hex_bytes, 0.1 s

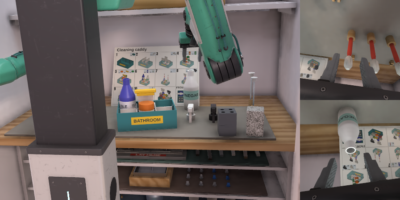R 164 246 1457, -2 88 47, -100 0 -4, 52. L -331 343 1430, 9 90 42, -98 1 21, 40. Base. Camera 1287, -1 28 96, 100 5 0

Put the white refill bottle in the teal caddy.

8028028C5800800800862800800800800800800A3A800800800
